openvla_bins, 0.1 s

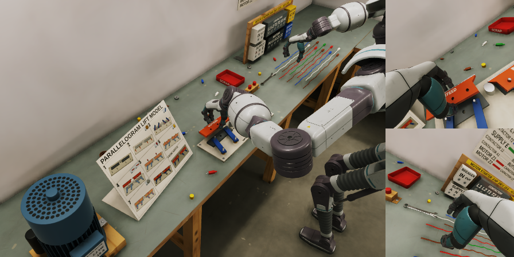R 603 -433 1879, -1 75 66, -62 -52 58, 64, tips 21 16 153, 34 100 155, 9 100 154. L 110 -31 1520, 1 74 67, 72 46 -52, 44, tips 21 -23 153, 34 -88 155, 9 -89 154. Base. Camera 1085, 0 -74 -67

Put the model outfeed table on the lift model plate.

128 128 128 128 128 128 137 128 128 128 128 128 128 128 128 128 131 131 126 127 126 127 63 128 128 128 128 128 128 128 128 128 128 128 128
